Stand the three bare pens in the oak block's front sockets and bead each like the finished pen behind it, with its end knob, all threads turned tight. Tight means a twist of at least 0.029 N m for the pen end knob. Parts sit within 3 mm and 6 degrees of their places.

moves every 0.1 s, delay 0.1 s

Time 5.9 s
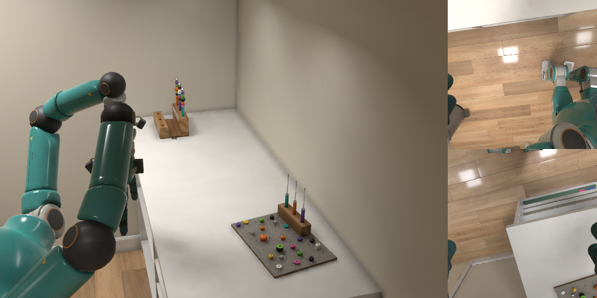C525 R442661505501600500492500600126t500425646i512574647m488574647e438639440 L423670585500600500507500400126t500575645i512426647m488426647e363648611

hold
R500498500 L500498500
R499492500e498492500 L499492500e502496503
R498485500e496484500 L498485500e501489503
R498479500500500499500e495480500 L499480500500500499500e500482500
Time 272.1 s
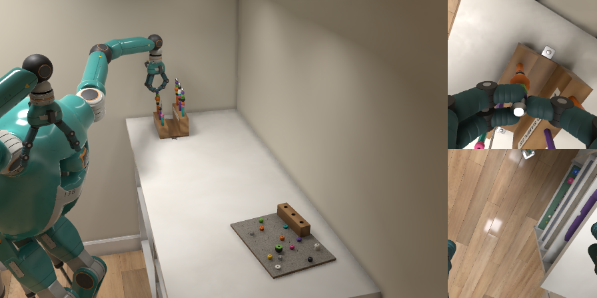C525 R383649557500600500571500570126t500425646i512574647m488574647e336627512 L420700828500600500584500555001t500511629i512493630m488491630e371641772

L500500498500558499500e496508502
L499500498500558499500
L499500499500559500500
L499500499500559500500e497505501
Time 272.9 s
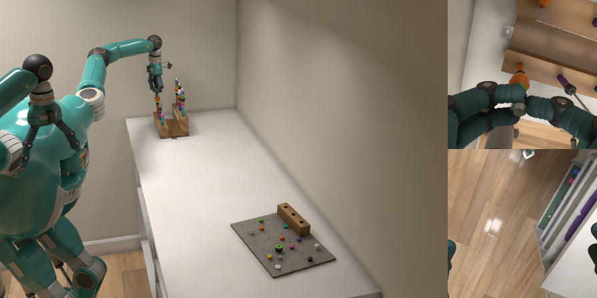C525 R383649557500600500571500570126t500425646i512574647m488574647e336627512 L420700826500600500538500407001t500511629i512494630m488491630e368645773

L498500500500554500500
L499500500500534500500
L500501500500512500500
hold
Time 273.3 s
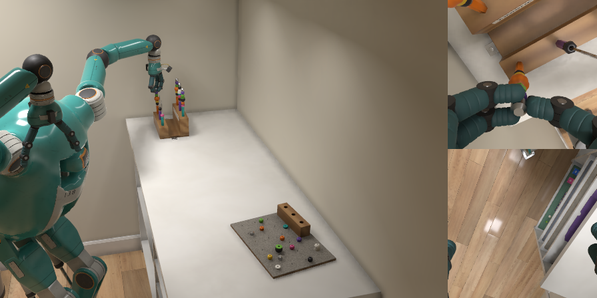C525 R383649557500600500571500570126t500425646i512574647m488574647e336628512 L419700826500600500467500406001t500511629i512494630m488491630e367646773

L500500500
Lt500497498i500502499m500504498
Lt500499500i500501500m500501500
Lt500501500i500499500m500499500
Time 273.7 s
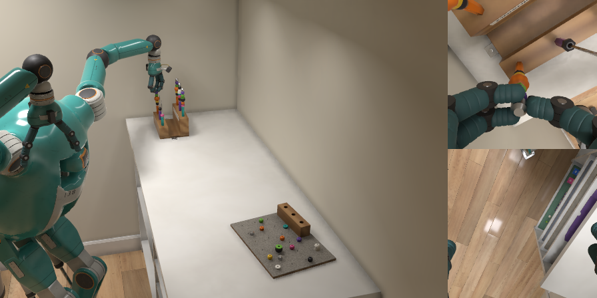C525 R383649557500600500571500570126t500425646i512574647m488574647e336628512 L419700826500600500465500406001t500511629i512494630m488491630e367646773

Lt500502500i500498500m500498500
Lt500503500i500496500m500497500
Lt500504500i500495500m500496500
Lt500504500i500492500m500495500
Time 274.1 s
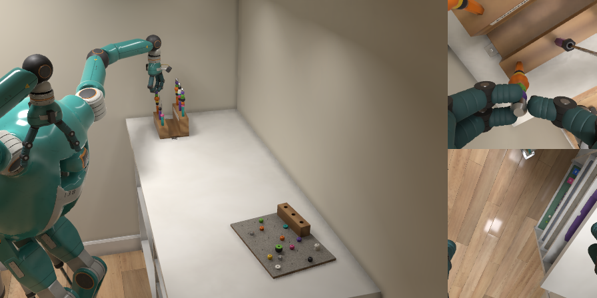C525 R383649557500600500571500570126t500425646i512574647m488574647e336628512 L419700826500600500465499406006t500513629i512491630m488488631e367646773

Li500492501m500495500
Lt500501500i500492501
hold
L500500500500496500500t500504500i500496500m500497500
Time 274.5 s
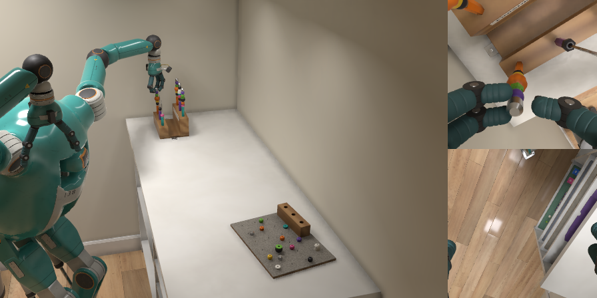C525 R383649557500600500571500570126t500425646i512574647m488574647e336628512 L419700826500600500465499406016t500517629i512483631m488483631e367646773

L501500500500476500500i500499500e500502501
L502500500500454500500
L502500500500444500500
L502500501500442500500e503496499
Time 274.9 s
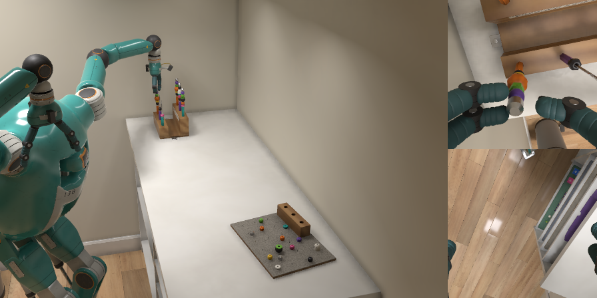C525 R383649557500600500571500570126t500425646i512574647m488574647e336627512 L419701826500600500511500401022t500520629i512481631m488481631e367646773

L502500501500442500500
L502500501500441500500
L501499502500442501500e504496499
L501499502500442501500
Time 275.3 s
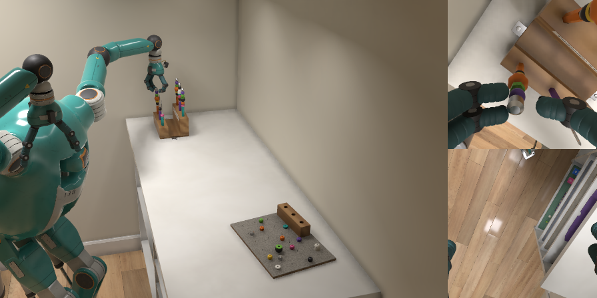C525 R383649557500600500571500570126t500425646i512574647m488574647e336628512 L420701827500600500584500445022t500520629i512481631m488481631e368644773

L501500502500442500500
L501500502500442500500e503496499
L500500502500442500500
L499500501500442500500
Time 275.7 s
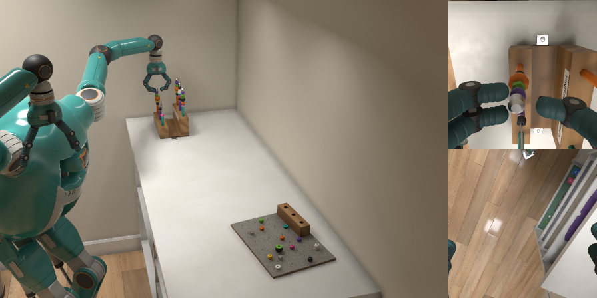C525 R383649557500600500571500570126t500425646i512574647m488574647e336627512 L420700828500600500596500529022t500520629i512481631m488481631e370642772

L498500501500441500500
L499500501500441500500e502495498
L499500501499442500500
L499500501499442500500
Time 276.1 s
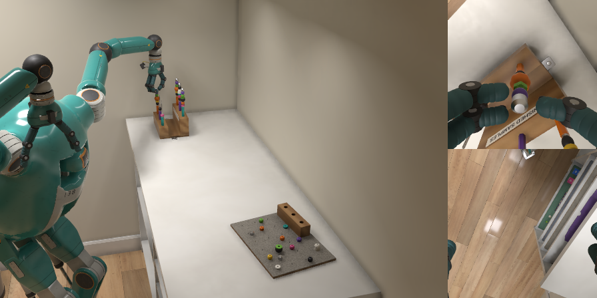C525 R383649557500600500571500570126t500425646i512574647m488574647e336628512 L420701828500600500538500592022t500520629i512481631m488481631e371639771

L498500500500441500500e501494498
L498500499500441500500
L498499499500442500500
L499499500500442500500t500498500m500501500e503493497
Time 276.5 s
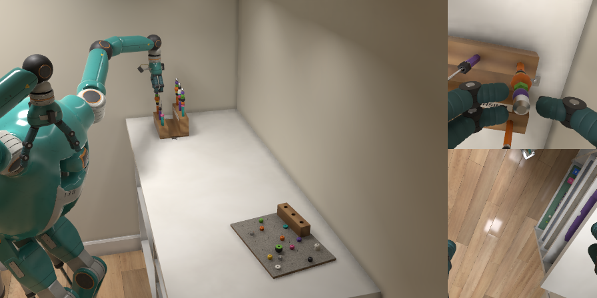C525 R383649557500600500571500570126t500425646i512574647m488574647e336628512 L419701828500600500453500588022t500520629i512481631m488481631e372636770

L500500499500442500500t500496499i500502499m500502499
L500500498499446500500t500496500i500503500m500504500
L499500498499467500500t500496501i500505500m500505500
L499500500500488500500t500497501i500505500m500505500
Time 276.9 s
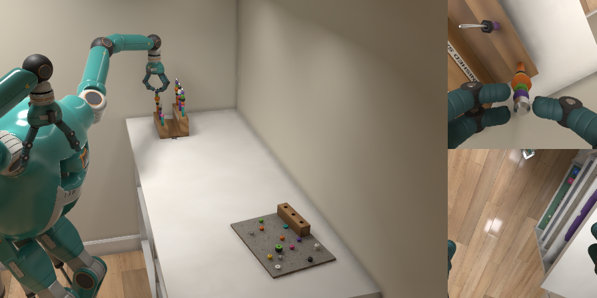C525 R383649557500600500571500570126t500425646i512574647m488574647e336628512 L418700828500600500404500527017t500517629i512483630m488483631e374633769

L500500500500498500500t500497500i500505500m500505500
L500500500t500497500i500505500m500505500
Lt500497500i500505500m500505500
Lt500497500i500505500m500505500
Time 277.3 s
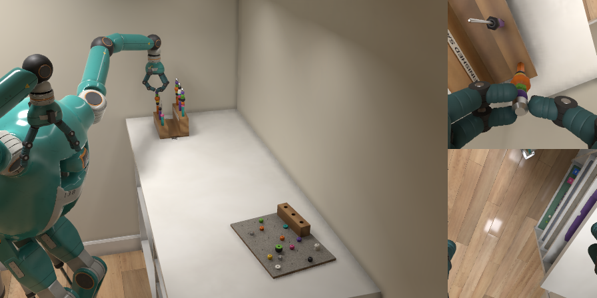C525 R383649557500600500571500570126t500425646i512574647m488574647e336628512 L418700828500600500403500523008t500513630i512488631m488489631e374632768

Lt500501500i500505500m500500499
Li500505500m500499499
Lt500498498i500500499m500502499
Lt500495497i500501498m500504498
